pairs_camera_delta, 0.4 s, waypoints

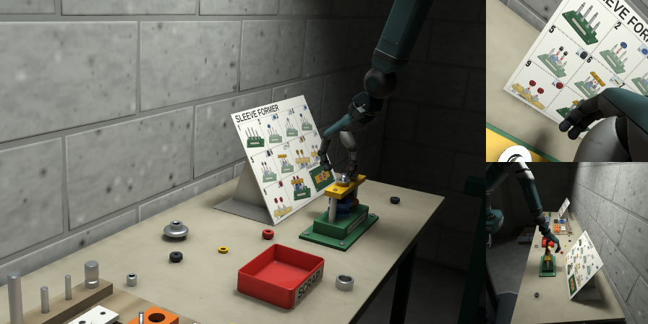R 241 12 1375, 7 98 18, -73 -7 68, 50, tips 15 15 124, 24 80 125, 6 81 125. Base. Camera 555, 6 -95 -29

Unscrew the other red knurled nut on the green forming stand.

position x=+25 y=+0 z=+3 rotation rx=-0.2 ry=+2.4 rz=+0.7 grip=+1 thumb thumb_x=+0 thumb_y=-1 thumb_z=+0 index index_x=+1 index_y=+0 index_z=+0
